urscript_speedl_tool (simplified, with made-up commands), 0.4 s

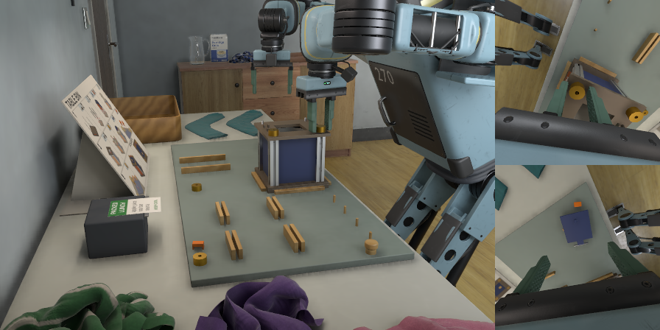R 71 252 1467, -1 100 -1, 99 1 -11, 98. L 170 279 1101, 0 100 0, -92 0 -40, 33. Base. Camera 449, -1 32 95, 100 2 0

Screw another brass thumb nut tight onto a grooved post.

right: speedl(in_tool([0.000, 0.000, 0.000, 0.00, 0.00, 0.00]), a=5)
right: rq_move(28)
left: speedl(in_tool([-0.001, 0.000, 0.000, 0.00, -0.01, -2.21]), a=5)
left: rq_move(179)
set_base([0.000, 0.000, 0.000])
